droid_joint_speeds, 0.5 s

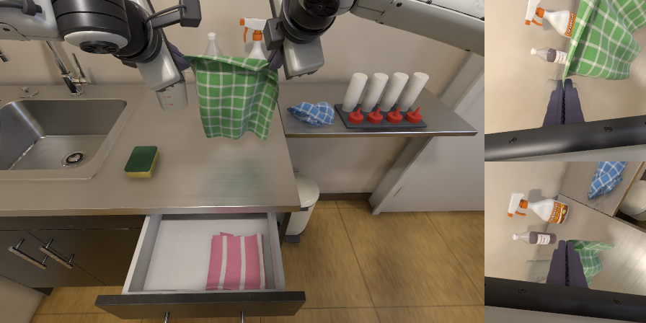R joints 101 27 -82 98 56 -80 -34, 632 -69 1177, 76 8 -64, -61 -24 -75, 2. L joints 121 37 -111 110 55 -60 -164, 630 129 1177, 84 -8 -53, -52 -38 -76, 2. Torso joints 400. Base. Head 0 46. Camera 151 0 1370, 70 0 -72, 0 -100 0

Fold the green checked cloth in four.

[-0.03, -0.03, -0.01, -0.13, -0.04, 0.08, -0.07, 0.97, -0.06, -0.04, 0.00, -0.13, -0.04, 0.06, 0.00, 0.98, 0.000, 0.000, 0.000, 0.000, 0.00, 0.00]
